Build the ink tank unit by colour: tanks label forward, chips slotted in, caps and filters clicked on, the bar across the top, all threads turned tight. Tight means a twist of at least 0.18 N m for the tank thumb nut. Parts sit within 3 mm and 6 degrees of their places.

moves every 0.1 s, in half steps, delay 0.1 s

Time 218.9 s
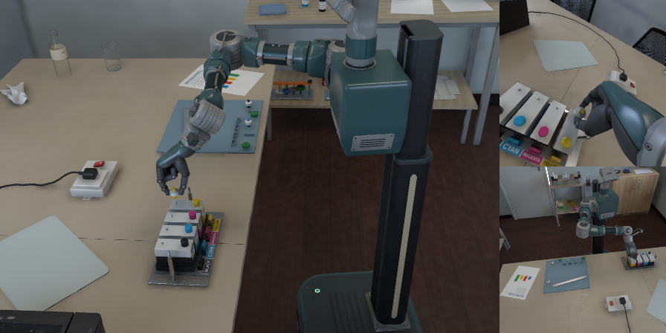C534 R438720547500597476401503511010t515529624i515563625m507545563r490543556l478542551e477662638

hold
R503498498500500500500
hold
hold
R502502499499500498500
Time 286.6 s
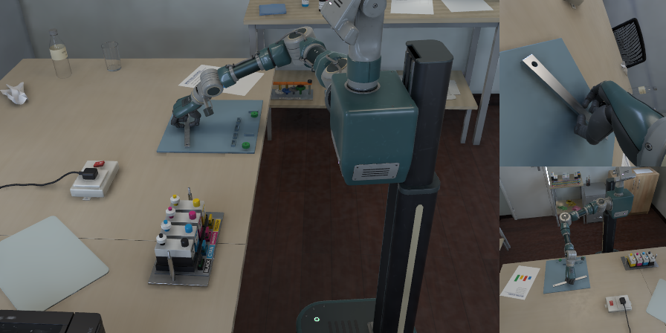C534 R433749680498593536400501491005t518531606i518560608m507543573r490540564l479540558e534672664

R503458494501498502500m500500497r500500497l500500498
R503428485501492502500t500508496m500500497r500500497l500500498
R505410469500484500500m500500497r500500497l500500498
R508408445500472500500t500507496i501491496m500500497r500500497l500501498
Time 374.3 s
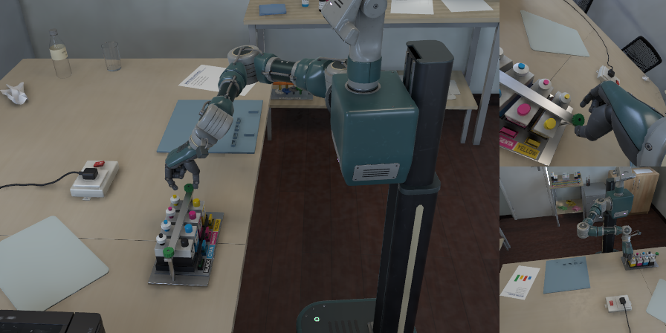C534 R443724557500600501401500511027t508514625i515569626m506543574r490540566l479539560e489673635

R530498476t508515499e492498491
R548498496t502507499e504496502
R546498513t498500500
R531500526t497497500
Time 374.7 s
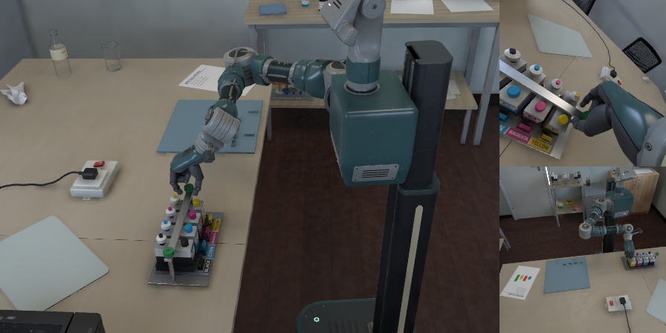C534 R449724554499600501401499511013t517527624i515569626m506543575r490540566l479539560e488673633

R518500531
R517502538
R520502539i498492498
R502500531i499487498
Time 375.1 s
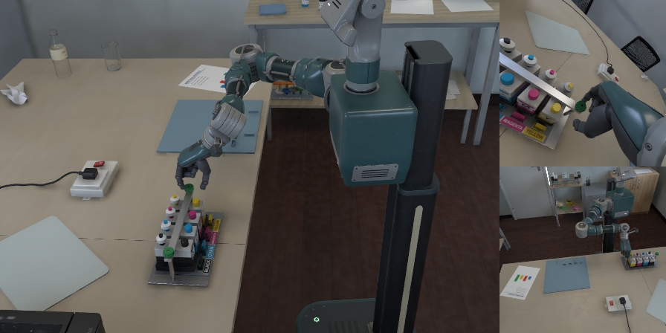C534 R452724561499600500401499511020t515525624i514577626m506543575r490540566l479539560e494673640

R471500519i501487498
R453500499i501497500
R456500484i500501500
R474500471i500503501e475496473
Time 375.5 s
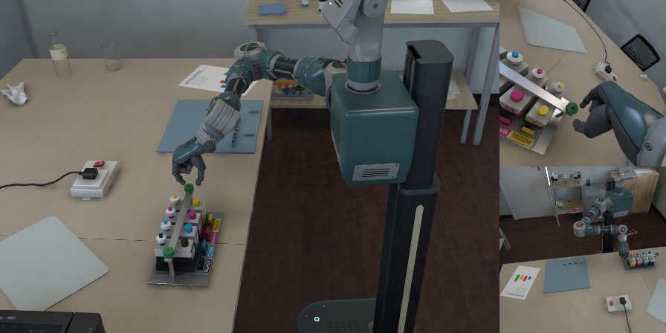C534 R446724563500600501401499511015t515525624i515567625m506543574r490540566l479539560e495673641

R487498466
R487498461
R484500461t508506500
R503500466t510511500
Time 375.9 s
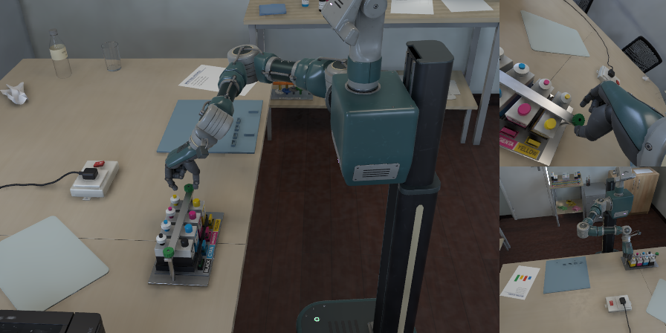C534 R443724556500600501401500511027t509514625i515569626m506543575r490540566l479539560e489672635

R531500478t507514499
R550498495t502506500
R546498513t498500500
R531498526t497497500
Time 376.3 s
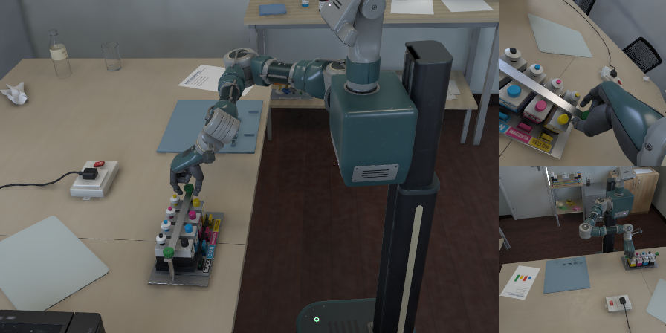C534 R448724553499600501401499511014t518527624i515569626m506543575r490540566l479539560e487674632

R516500532
R517502538e529488534
R520502539i499492499e529488534
R502500531i499487498e522496522
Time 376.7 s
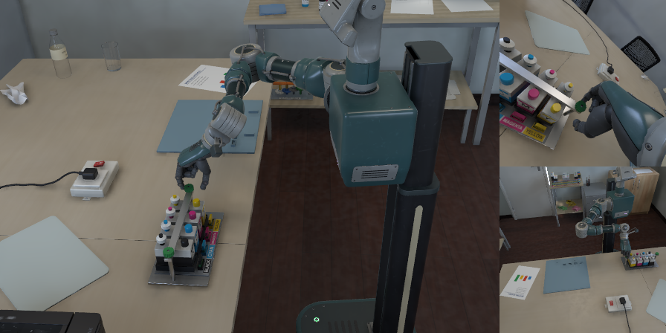C534 R452724561499600500401499511021t515524624i515577626m506543575r490540566l479539560e494672640

R471498519i500487498e511498512
R453498499i500496499
R456500484i500501500
R474500471i500503501
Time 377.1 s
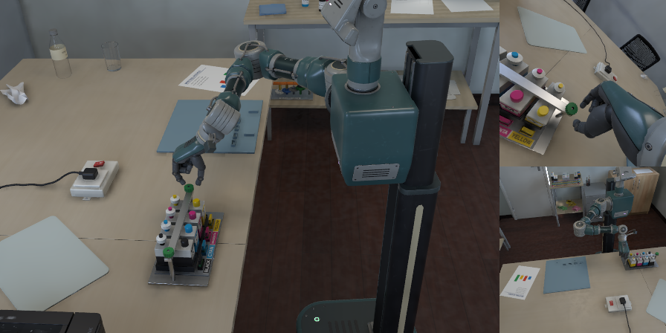C534 R445724562500600501401500511016t515524624i515567625m506543574r490540566l479539560e493672639

R487500466
R487500461
R484500461t508506500
R505500465t510512500
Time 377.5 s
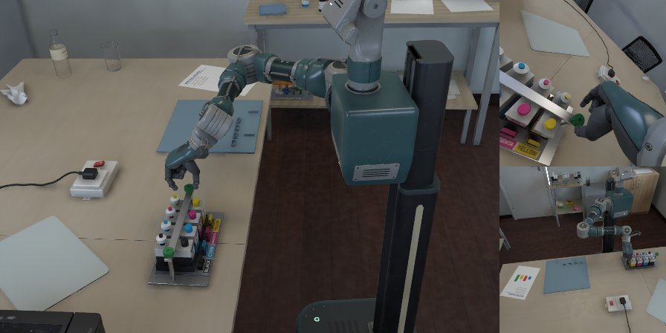C534 R443724556500600501401500511027t509514625i515569626m506543575r490540566l479539560e489673635

R531500478t508515499
R548498496t502507500e504498502
R546498513t499500500
R531498526t497497500
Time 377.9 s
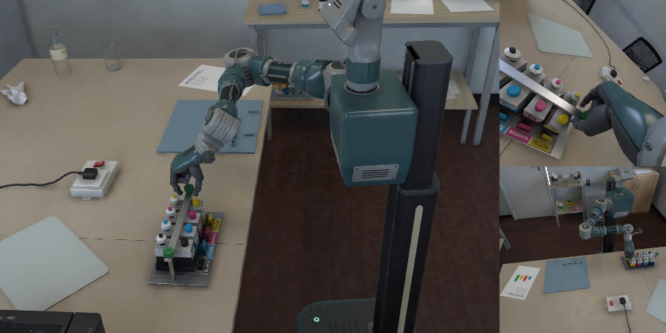C534 R448724553499600501401499511013t518528624i515569626m506543575r490540566l479539560e487673632

R518500531
R517500538i499497499
R520502539i498492498
R502502531i500486498
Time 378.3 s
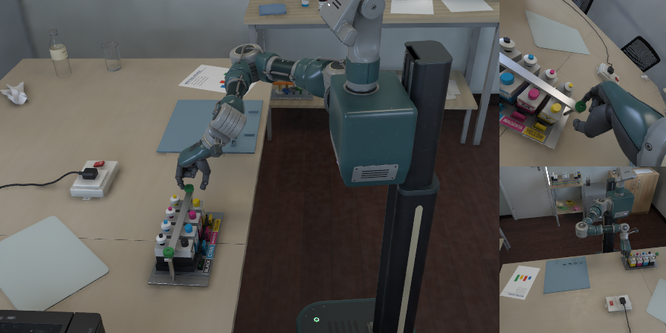C534 R452724561499600500401499511020t515525624i514577626m506543575r490540566l479539560e494673640

R474500519i501487498
R470498508i501497500
Ri500502501
R500498500
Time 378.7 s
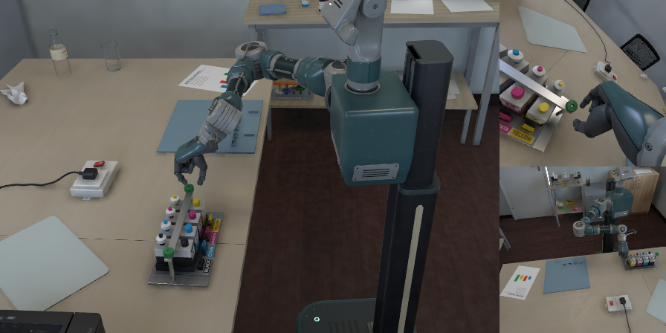C534 R448724564500600501401499511015t515525624i515567625m506543574r490540566l479539560e495673641

hold
R499500498
R484500488
R472502479502500499500e479496480
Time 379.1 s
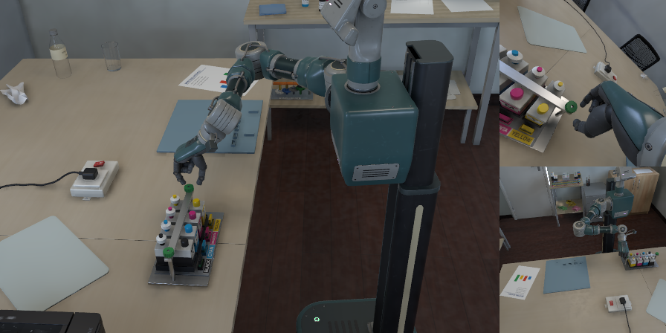C534 R447724563499600501401499511016t515525624i515569626m506543574r490540566l479539560e495673641

R476500470e473496469
R486500464e474498471
R487500461
R485498462t508506500
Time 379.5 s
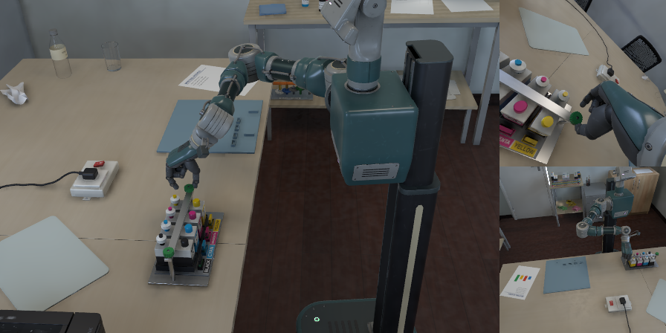C534 R443725558500600502401500511023t507518624i515569626m506543574r490540566l479539560e490672636

R503498466t511511500
R530500476t509515499
R548500496t503508499
R547498514t499500500
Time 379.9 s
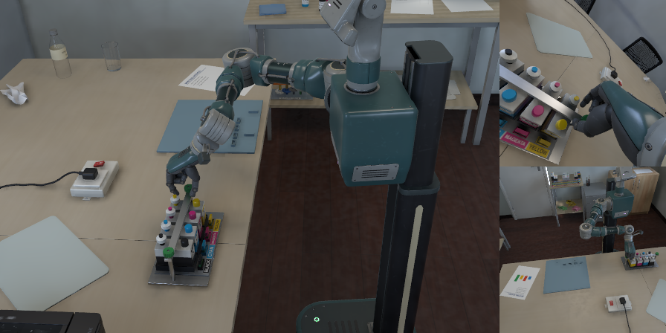C534 R447725552500600501401500511013t519528624i515569626m506543574r490540566l479539560e487673632

R531498526t497497500
R518500531
R517500538502502499500t498498500
R520500539i498491498
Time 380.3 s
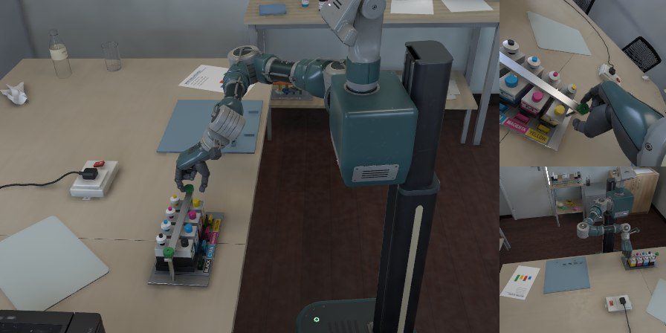C534 R451724558499600501401499511022t516525624i515580627m506543575r490540566l479539560e492673638

R501502530i499486498e520492523
R470500517i501487498
R453500499i501498500
R456500484i500502500
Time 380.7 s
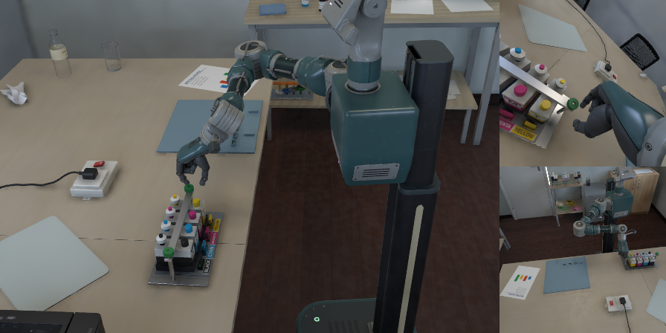C534 R447725563500600501401500512015t515524624i515566625m506543574r490540566l479539560e494672640

R474500471i500503501
R487498466
R488498463t504503500
R484500461t508506500
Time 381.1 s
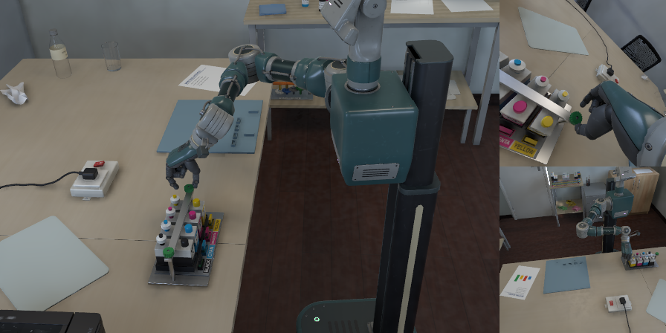C534 R443725558500600502401500511025t507516624i515569626m506543575r490540566l479539560e489673635

R505500465t511511500
R530498476t509515499e492498491
R548498496t503507499e504494507
R546498513t498500500
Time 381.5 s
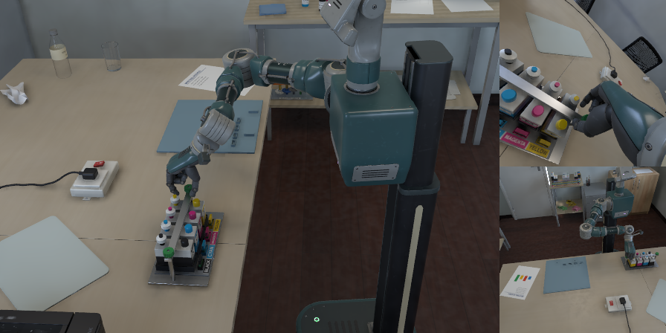C534 R446725552500600501401500511014t518527624i515569626m506543575r490540566l479539560e486673631

R531500526t497497500
R518500531
R517500538
R521502541i498492498
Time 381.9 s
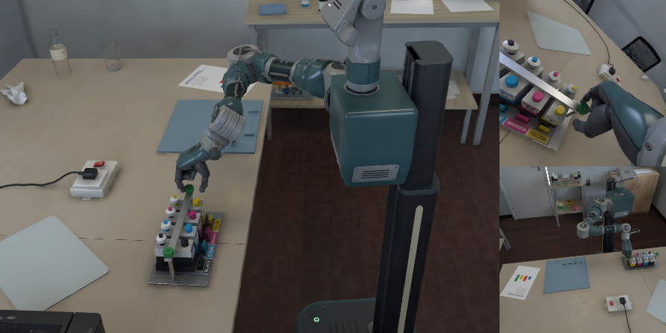C534 R451724558499600501401499511022t516524624i516580627m506543575r490540566l479539560e492673638

R500502532i499487498
R471500519i500487498
R453498499i500497500
R456500484i500501500
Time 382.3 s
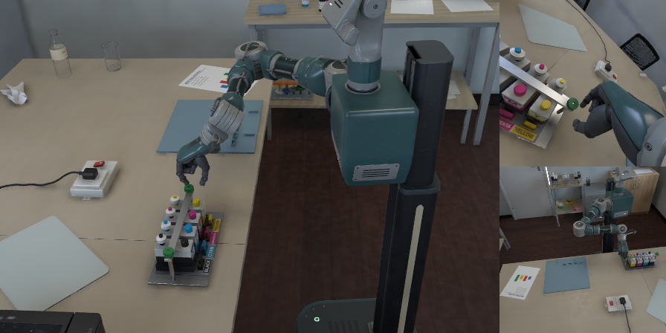C534 R449725564500600501401500512016t515524624i515566625m506543574r490540566l479539560e495673641

R473500469
R487500466i500502500e475496473
R487498461t504503500
R484498461t509506500
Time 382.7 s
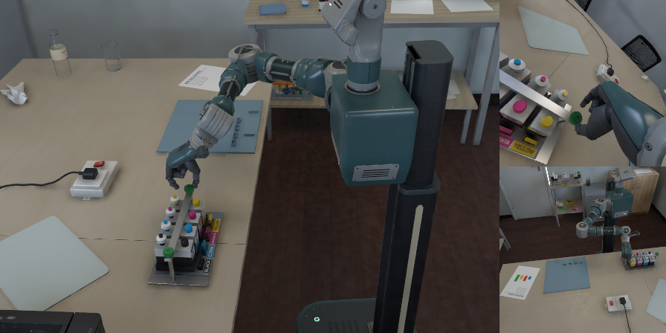C534 R443725558500600502401500511025t507516624i515569625m506543575r490540566l479539560e489672635

R505500465t512511500
R528500472t512516500
R531500485t504508499
Rt498500500
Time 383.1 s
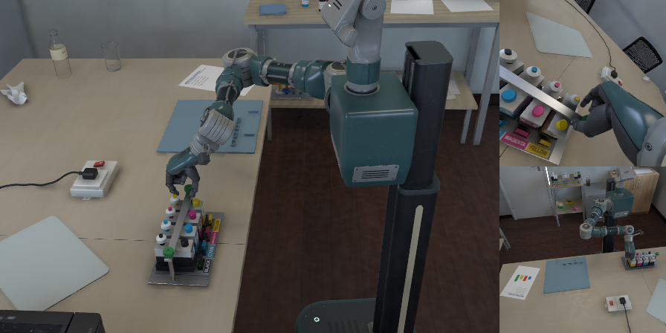C534 R446725552500600501401500511014t519527624i515569625m506543575r490540566l479539560e486673631

hold
Rt497497500
R502496499
R503480498
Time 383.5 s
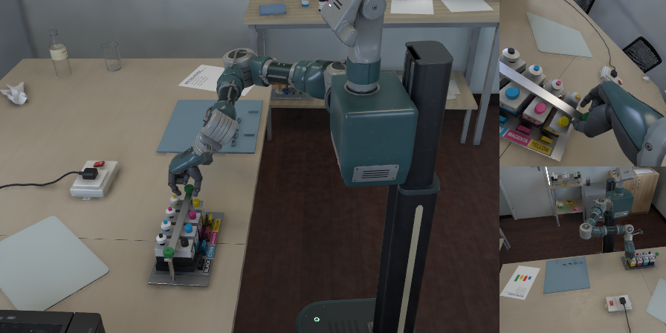C534 R446725552500600501401500511016t515524624i515569625m506543575r490540566l479539560e486673631

R501464497
R501462497
R501468497
R502480499
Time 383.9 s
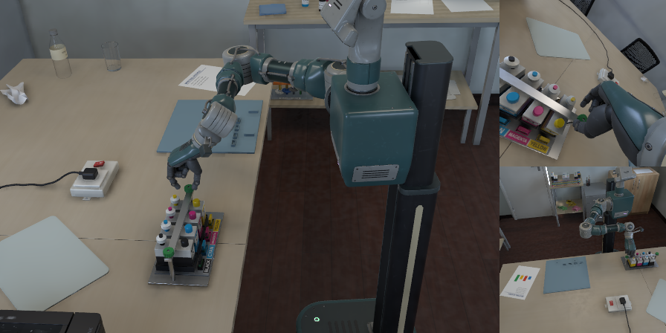C534 R446718552500600501401500512017t515524624i515569625m506543575r490540566l479539560e486670631

hold
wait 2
Rt500499500i500502501
Rt500492502i501511502m499501511
Rt500479502i501523502m498511532
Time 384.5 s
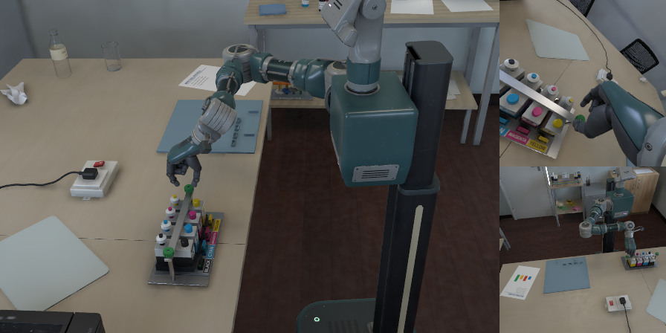C534 R446717552500600501401500511018t515523624i515571626m506543575r490540566l479539560e486670631

Rt500470499i504529499m498538546
Rt500473497i508522498m500559537
Ri507514497m502544517
Rm502528502
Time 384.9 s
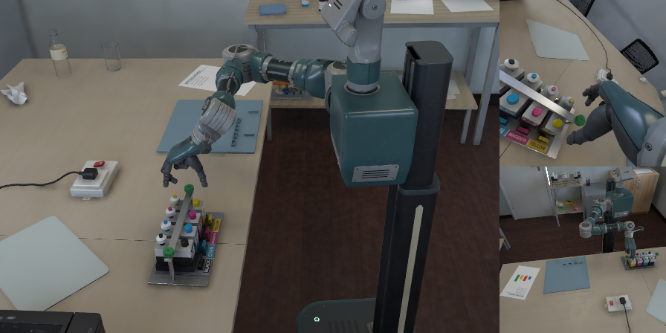C534 R446717552500600501401500511095t515490624i523604625m505596626r490540566l479539560e486670631

hold
hold
hold
R502500499500482500500t500509501i500495500m500494500
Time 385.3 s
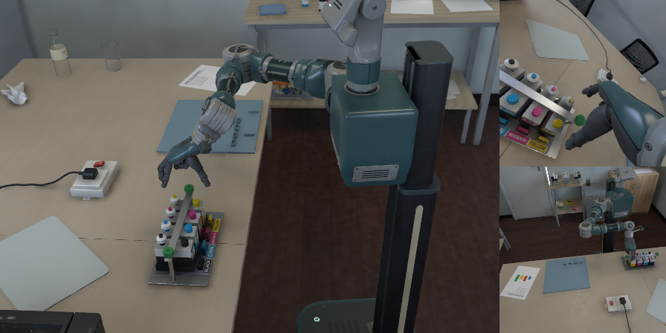C534 R446717552500600501401500511096t515488623i523604625m506606625r490540566l479539560e486670631

R503500501500460500500t500515501i500490500m500489500e526490534
R505500504500440500500t500515501i500490500m500488500
R506502506498424501500t500512500m500488500
R506504506498416501500t500513500i501493499m500488500
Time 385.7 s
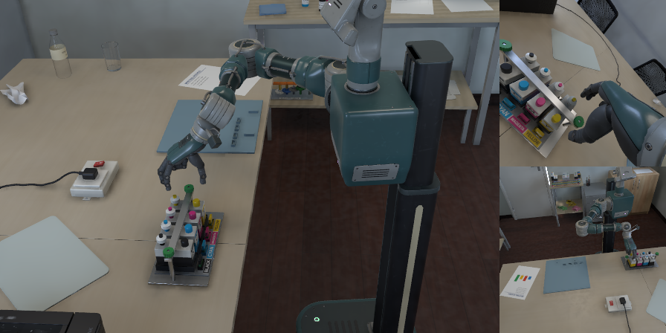C534 R446717553500600501404500472072t515505624i523592626m506592625r490540566l479539560e493669640

R503502505498416501500t500514500i500490500m500488500
R502500503498416501500t500512500i500489500m500488500
R500500504498416501500t500509500i500488500m500488500
R501500506498418501500t500502500i500489500m500495500
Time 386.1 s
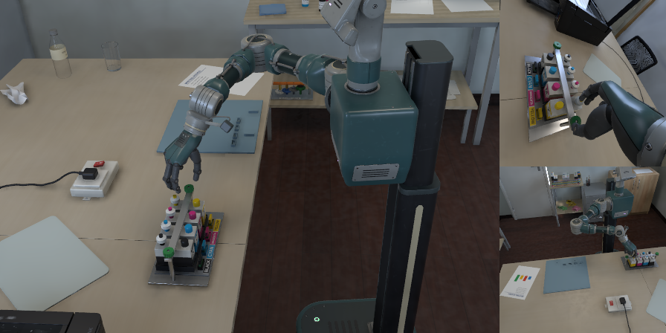C534 R447718555499600501438500421043t515520624i524579626m506577625r490540566l479539560e500668646

R501502506500418500500t500502500i500495500m500495500
R502502503500418500500t500499500m500499500
R502504503500416500500t500505499i500498499m500496499r500500499l500500499e474514475
R503502505500414500500t500499500i500499500m500499500r500501500l500501500
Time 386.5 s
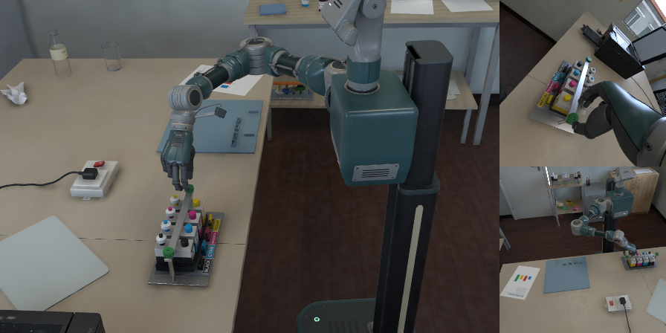C534 R447719556500600500493500400037t515521624i524573625m506573625r490540566l479539559e497671643

R505502504500414500500t500505499i500497499m500497499r500500499
R505502504500418500500t500500501i500499500m500500501r500500501l500500501
R503502505501424502500t500503500i500499500m500499500r500499500l501500500e462506453
R502502503501440502500t500499500m500501500
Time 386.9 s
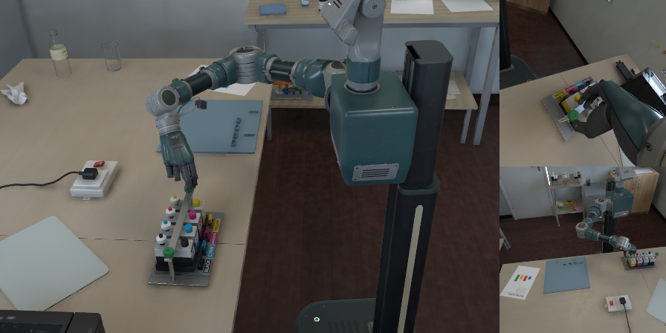C534 R447719557500600500550500413032t515523625i524571625m506571625r490540566l479539560e489673634

R503500501501458502500t500499500
R503500501500478500500
Rr500501500
hold
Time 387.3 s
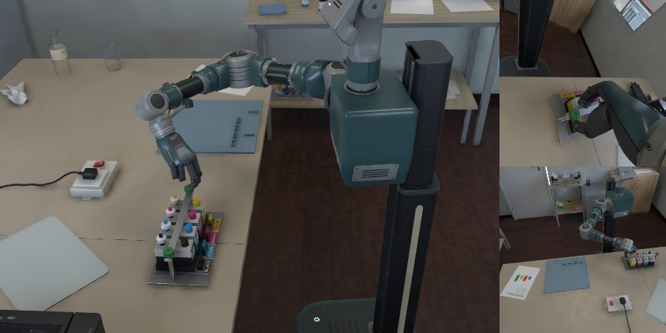C534 R447719558500600499566500425033t515523624i523571625m506572625r490540566l479539559e486674630

hold
R502508496
R504514495
R505518497
R503516498t500503500i500498500m500498500
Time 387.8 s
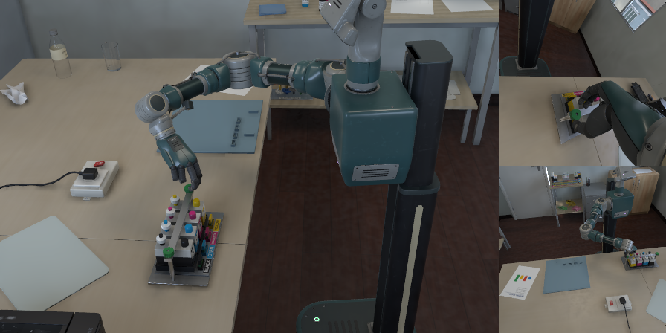C534 R447721557500600500566500425034t515523624i523571625m506572625r490540566l479539559e486674630

R502514499t500505500i500496500m500496500
R502510499t500505500i500496500e500500500
Rt500505500i500496500m500496500e500498500
Rt500505500i500496500m500496500
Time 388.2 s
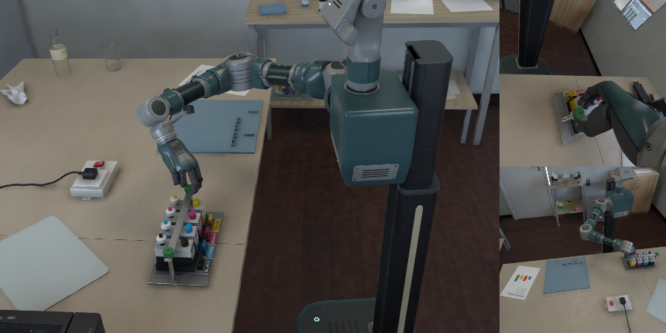C534 R447724558500600500566500425025t515527625i523567625m506568625r490540566l479539559e486675630

Rt500499499i500496500m500496500
R502500496t500499499i500496500m500496500
Ri500496500m500496500
Rt500499500i500496500m500496500
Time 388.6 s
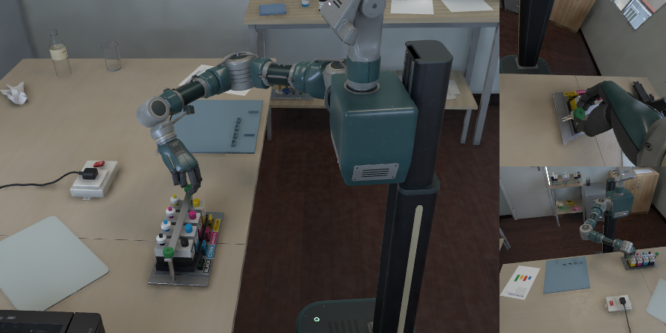C534 R448724557500600500566500425021t515526624i524562625m506563625r490540566l479539559e486675630

R502498499500508500500i500501500m500501500
R502498499500520500500t501511498i499496499m500497499r500500499l500500499
R502500499500532500500t502520494i498491497m500492496r500500497l500500497
R502500499500542500500t502526491i498487495m500488494
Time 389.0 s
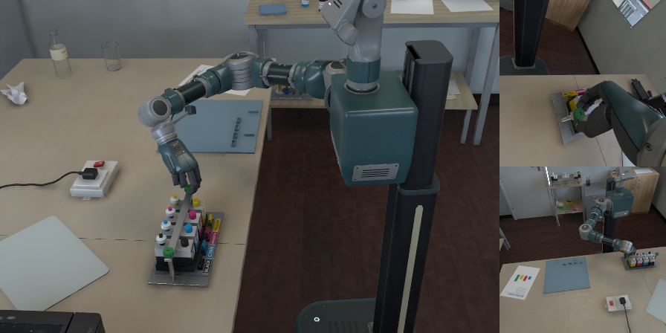C534 R448724557500600500561500421020t515527624i524562625m506563625r490540566l479539559e487675631

R501498497502554499500r500500497l500500497e527492535
R501498497500564500500t505525492i498487496m499487495r500500497
R501498497500568500500i498488496l501501498
R501498497500570500500r500500497l501501498
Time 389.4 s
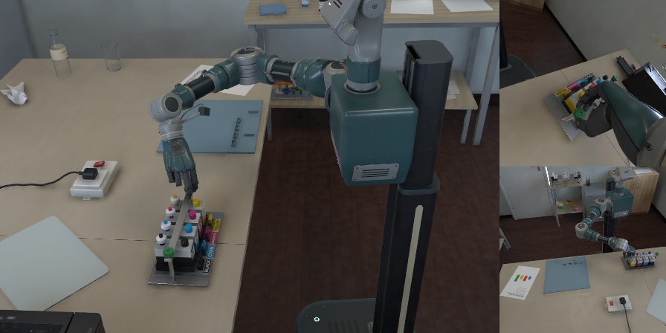C534 R447724558500600500522500402016t513529624i524560625m506561625r490540561l479540555e495674641

R501498497500570500500t507525491l500501498
R501498497499568498500i497488495r500501497l500500498e531484531
R502498496499568498500
R502498496499568498500l500501498
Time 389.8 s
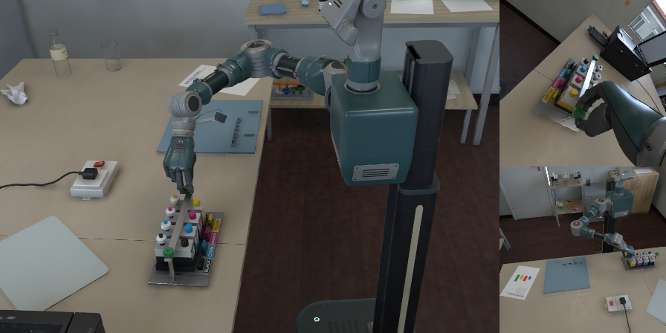C534 R447724558501600500478500402016t513529624i525559625m506561625r490541559l479541553e500672646

R503498498500568500500t508525491r499501498
R503498498502570499500
R503498498501570497500
R503498498499570498500e491502492
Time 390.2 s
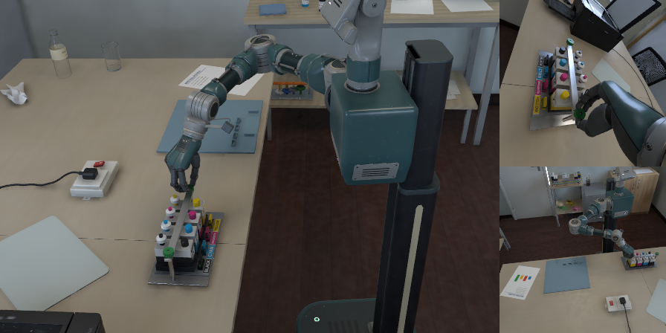C534 R447724557501600500430500429016t511530624i524559625m506561625r490542556l478542551e502671648

R502500499499570498500t511525491r500501500
R502500499502568499500
R502498499502552499500
R502498499502536499500t513525491i497487495m499486494
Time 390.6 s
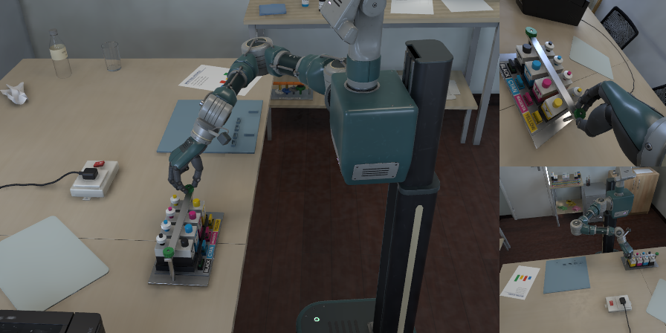C534 R447724557500600499405500469016t510530623i524559625m506562625r490542556l478542551e498672644

R503500501501528497500e485500486
R503500498501524497500t515525491
R503498498502524499500
R503498498502524499500
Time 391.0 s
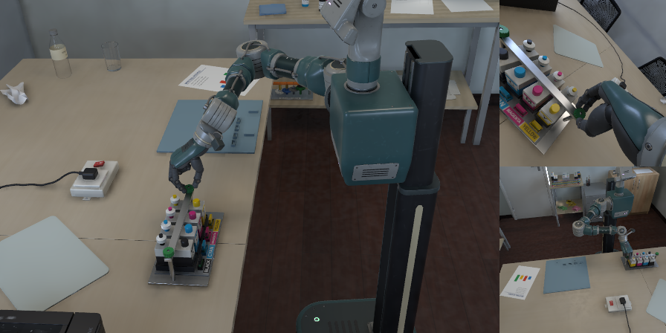C534 R447724558500600498401500485015t510530623i525559625m505561625r490542556l478542551e496672642

R502498499500500500500t516525491m500487494
hold
R503498498500494500500t517526490
Ri496485494
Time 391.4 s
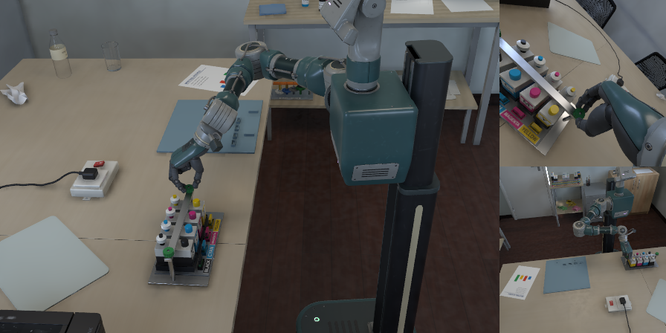C534 R447724558500600498401500489015t512530624i525560625m505561625r490542556l478542551e496673642

hold
hold
R502498496500512500500
R502498496500526500500
R502498496502536499500
